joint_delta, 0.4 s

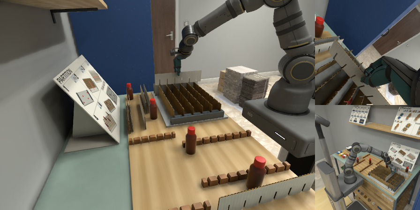R joints 32 18 -4 103 -42 43 78, 402 -335 148, 0 0 -100, 6 -100 0, 0, tips 13 34 104, 18 45 105, 3 44 104. Torso joints 583. Base. Camera 662 514 402, -15 -89 -44, -98 19 -5

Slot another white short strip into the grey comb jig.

R493520490520475468525500t501513495i499492497m501496497 B500500500
